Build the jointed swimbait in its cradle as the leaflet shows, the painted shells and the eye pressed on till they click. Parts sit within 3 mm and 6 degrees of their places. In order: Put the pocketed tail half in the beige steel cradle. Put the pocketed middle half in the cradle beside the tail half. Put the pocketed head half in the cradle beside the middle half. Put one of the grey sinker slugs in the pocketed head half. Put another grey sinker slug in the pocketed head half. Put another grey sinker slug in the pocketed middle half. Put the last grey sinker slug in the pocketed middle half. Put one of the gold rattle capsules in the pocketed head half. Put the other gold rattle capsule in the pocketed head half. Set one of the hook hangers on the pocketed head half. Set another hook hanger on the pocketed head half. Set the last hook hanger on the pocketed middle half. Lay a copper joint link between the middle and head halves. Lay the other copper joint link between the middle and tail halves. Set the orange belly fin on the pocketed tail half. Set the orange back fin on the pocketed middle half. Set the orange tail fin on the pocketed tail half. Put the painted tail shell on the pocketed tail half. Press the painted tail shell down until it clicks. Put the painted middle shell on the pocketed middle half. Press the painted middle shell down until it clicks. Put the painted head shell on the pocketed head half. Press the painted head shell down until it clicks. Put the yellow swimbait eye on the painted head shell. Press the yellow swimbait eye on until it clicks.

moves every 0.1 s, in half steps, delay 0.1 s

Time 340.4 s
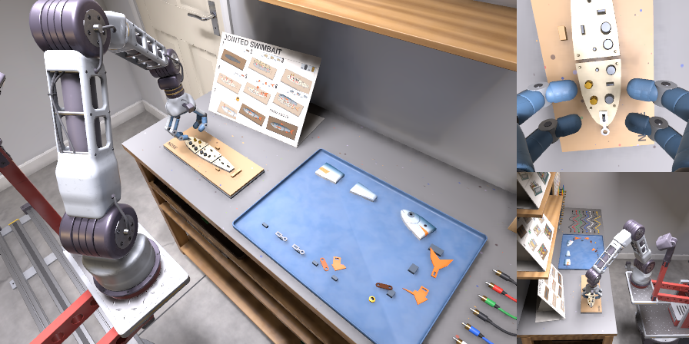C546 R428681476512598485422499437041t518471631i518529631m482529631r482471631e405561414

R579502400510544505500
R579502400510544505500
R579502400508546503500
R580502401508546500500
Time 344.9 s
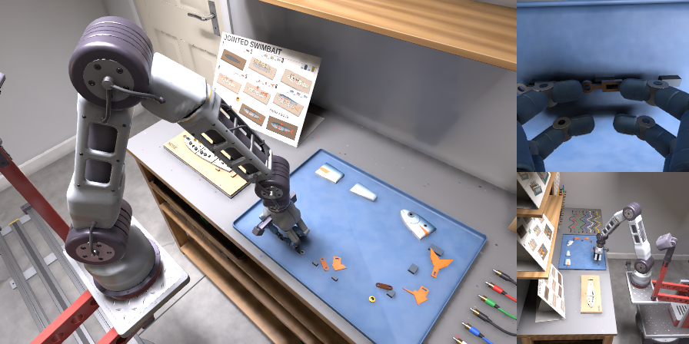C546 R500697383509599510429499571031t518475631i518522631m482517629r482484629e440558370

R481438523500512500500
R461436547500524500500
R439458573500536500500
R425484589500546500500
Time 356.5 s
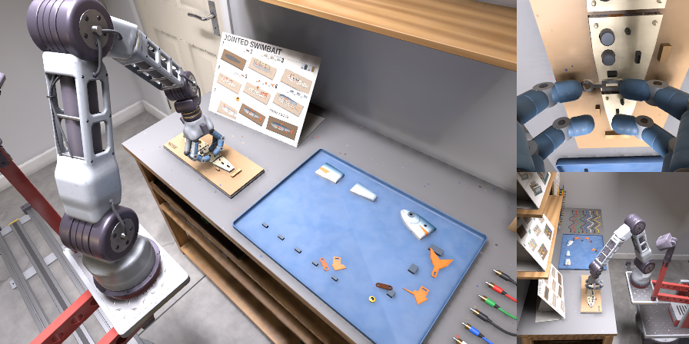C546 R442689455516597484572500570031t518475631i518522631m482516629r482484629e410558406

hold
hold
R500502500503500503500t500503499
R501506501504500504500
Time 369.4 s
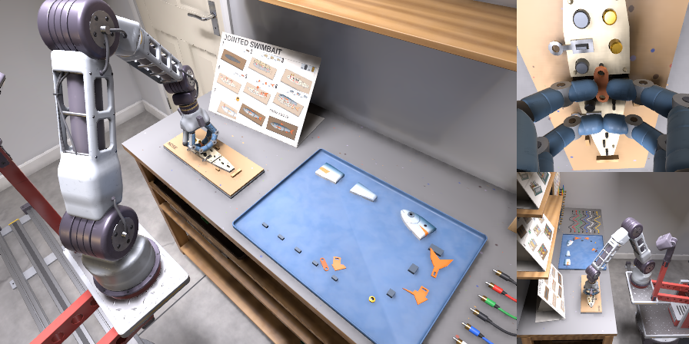C546 R437691468512598487573500568006t518489631i518511631m482506630r482493630e410561413

R500506500
R500508500
R500508500
R500506500
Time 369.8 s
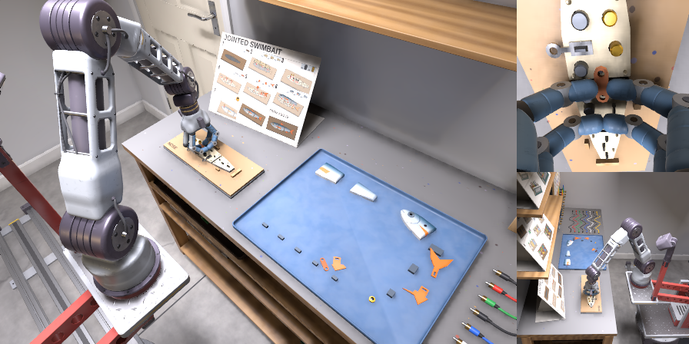C546 R437692468512598488573499568006t518489631i518511631m482506630r482493630e410562414

R500506500
R500506500
R500504500
hold
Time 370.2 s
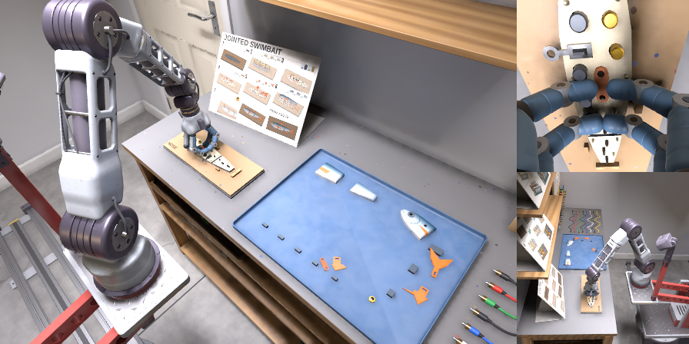C546 R437693468512598488573500568006t518489631i518511631m482506630r482493630e410562415

hold
Rt500501499i500498499m500499499
R500498500t500500501i500499500m500499500r500501500
Rt500499500i500501500m500501500r500499500
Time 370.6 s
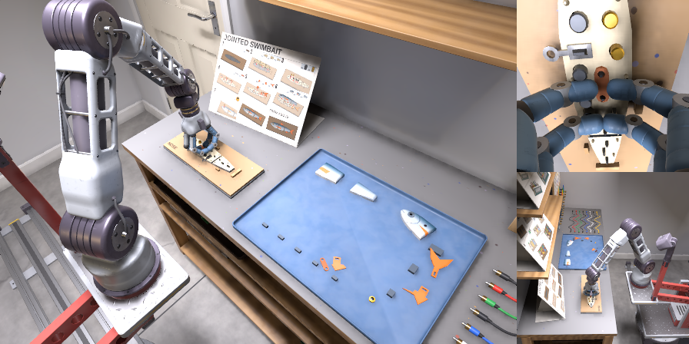C546 R437693468512598488573500568007t518489631i518511631m482507630r482493630e410562415

R500496500t500499500m500501500
R500490500t500498500i500503500m500503500r500497500
R500482500t500495500i500505500m500508500r500492500
R501470499m500508500r500492500
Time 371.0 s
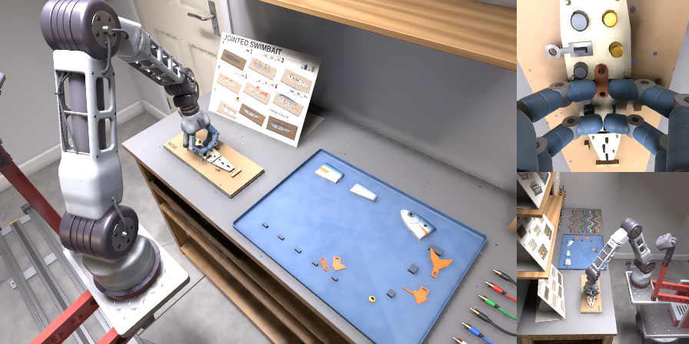C546 R437692468512598488573499568010t518487631i518513631m482509630r482491630e410562414

R506456492t500497499m500507500
R525448466501504504500
R549452438504510507500
R567472413504512510500
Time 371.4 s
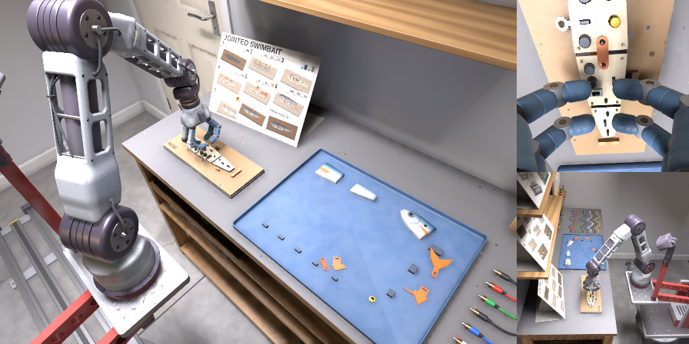C546 R441682463510599488575500566017t518483630i518517631m482516630r482484630e409558407

R574492401505514512500
R580502395505514512500
R580502395505514509500
R579504394505514509500
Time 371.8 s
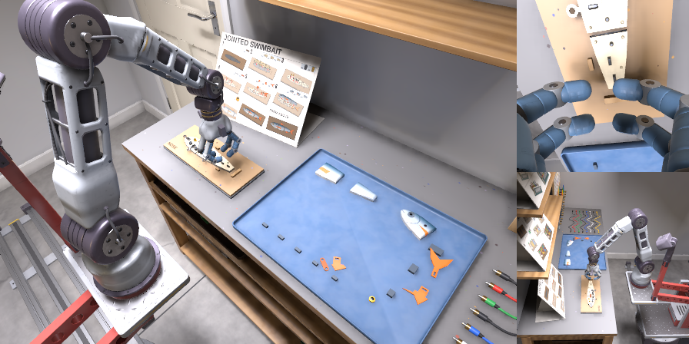C546 R457680442501600492581504559017t518483630i518517631m482517630r482484630e414554393

R579502394505514509500
R580502395505514509500
R580502395505514509500
R580504395507514510500
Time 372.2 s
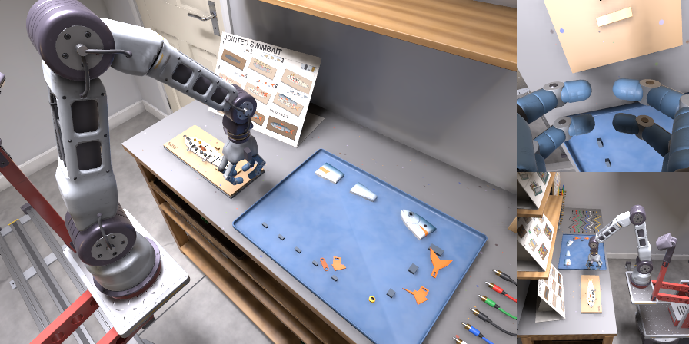C546 R474681420493600498586507550017t518483630i518517631m482517630r482484630e421553384

R580502395508512509500
R580504395507512507500
R580502395507514507500
R582504394505514509500
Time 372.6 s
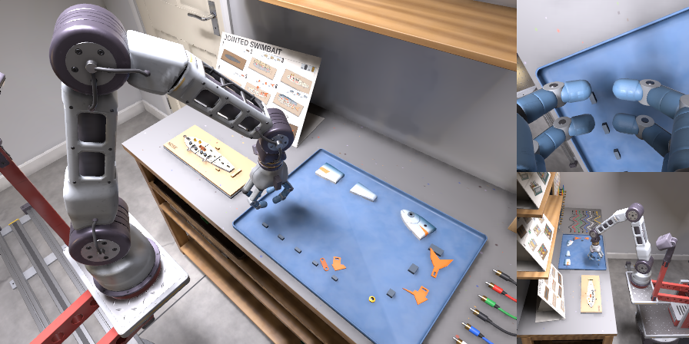C546 R489681400487599505590510543017t518483630i518517631m482517630r482484630e431555376

R582504394507512507500
R579504397507512507500
R574506401507512507500
R562520417505510506500
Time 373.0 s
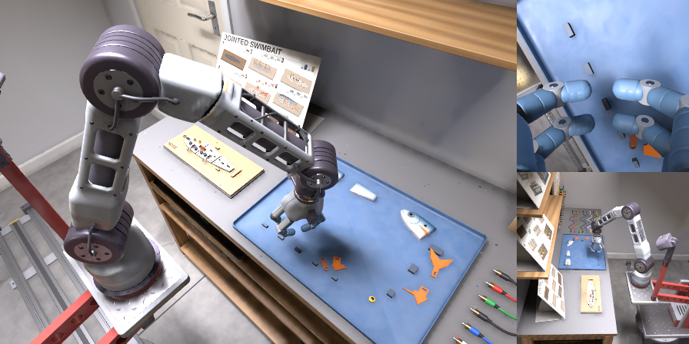C546 R506682377481597512593514535017t518483630i518517631m482517630r482484630e445561367

R548536437504508504500
R527542464
R510540485500502500500
R501524499
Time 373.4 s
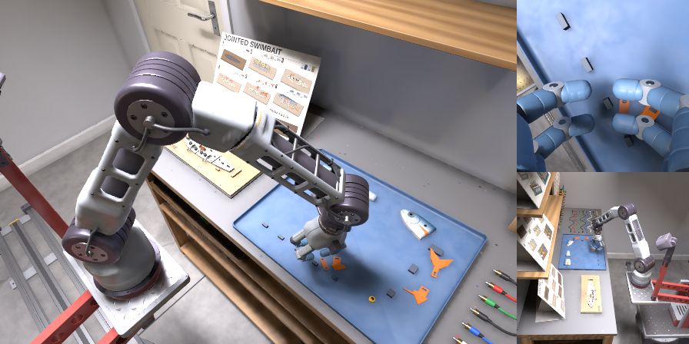C546 R516689363478596517594516530017t518483630i518517631m482517630r482484630e457568359

hold
hold
hold
R501514499501500499500
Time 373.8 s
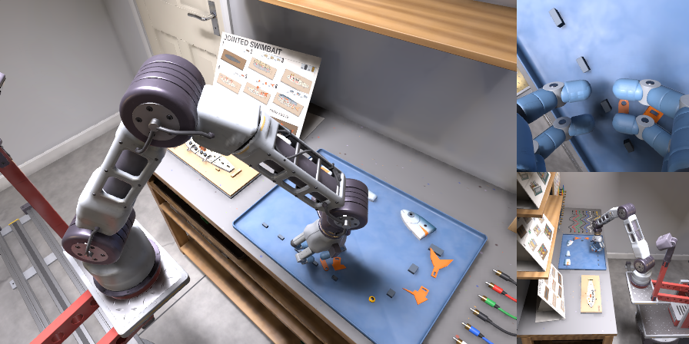C546 R516691363479596517594516529017t518483630i518517631m482517630r482484630e458569359

R500530497
R500532497
R501524499
R500514500
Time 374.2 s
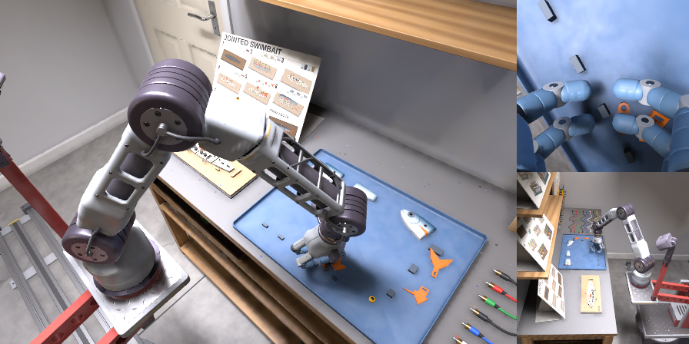C546 R516696363479596518594515529017t518483630i518517631m482517630r482484630e461571358

hold
R500500500
Rm500500501
R501500501
R500500506
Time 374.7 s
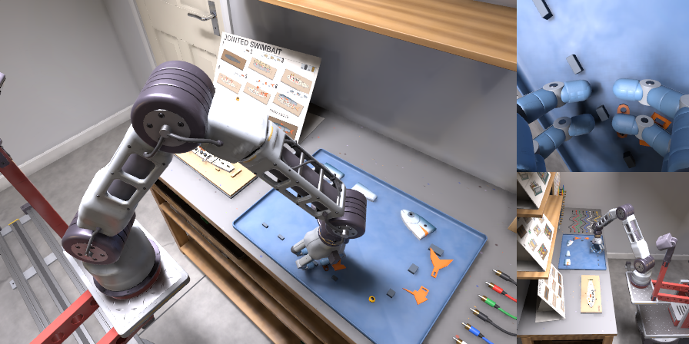C546 R517698363479596518594515529017t518483630i518517631m482516630r482484630e462572358

R500502511
R499502514m500501501
R501502516
R501502516m500502501
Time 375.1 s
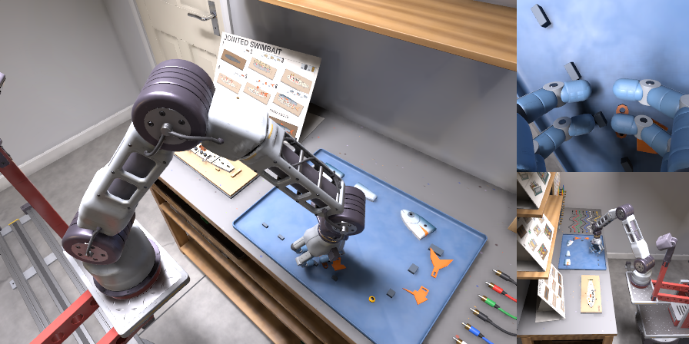C546 R517698365479596518594515529017t518483630i518517631m482515630r482484630e462572359

R499502514
R499502514m500502501r500500501
R499502514
R501502516
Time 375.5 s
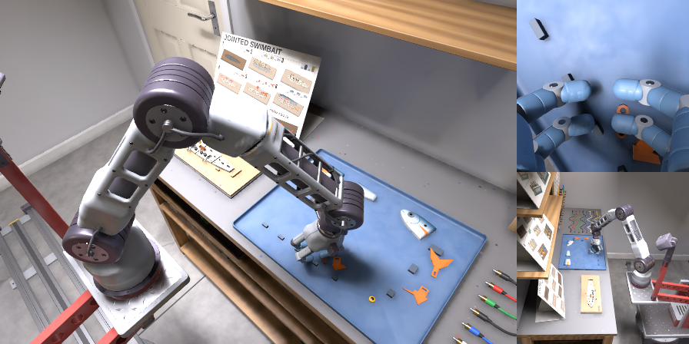C546 R517698368479596517594515529017t518483630i518517631m482516630r482484630e462572361

R501502516
R499502514
R499502514m500503502
R499502514
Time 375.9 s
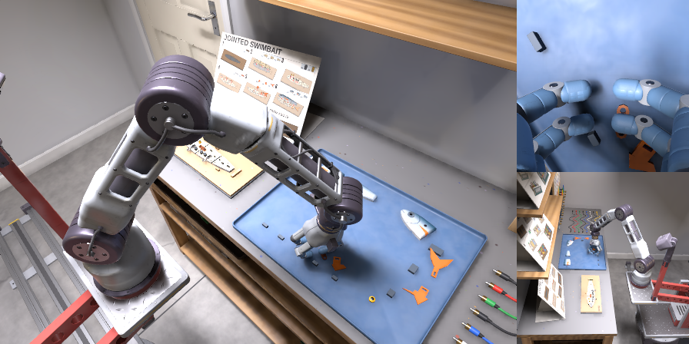C546 R517698371479596517594515529017t518483630i518517631m482516630r482483631e462572362

R501502513
R500502508
Rm500504502
hold
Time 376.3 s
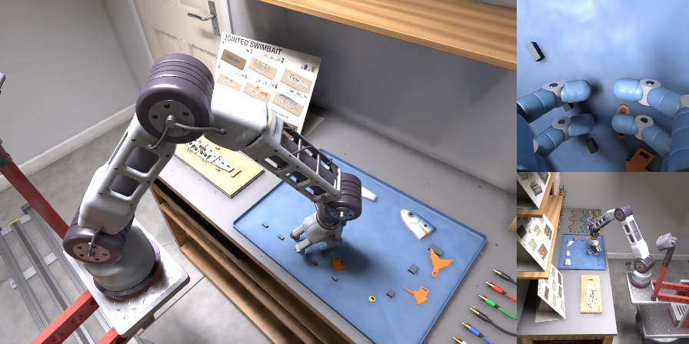C546 R517698373479596517594515529017t518483630i518517631m482516630r482483631e462572364

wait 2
R501480501
R504462502502500496500
R514458501503502486500m500499500
R524470502505504479500m500498499
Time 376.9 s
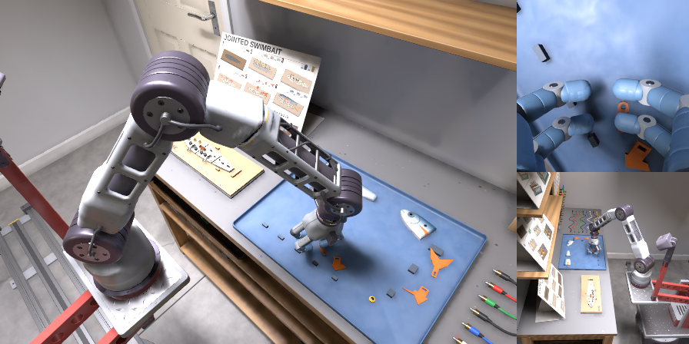C546 R517695374480596518595515529017t518483630i518517631m482519632r482483631e459570364

R521496502505504482500
R513516502505504487500m500498499
R506518500
hold
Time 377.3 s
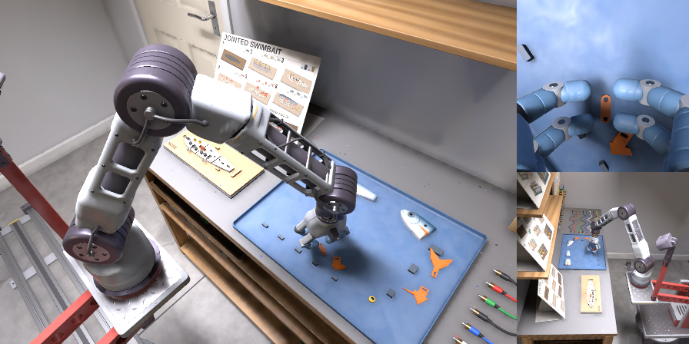C546 R521691374492597521596502527017t518483630i518517631m482517631r482483631e456567363

hold
hold
R503514500500504500500
R503528500500506500500
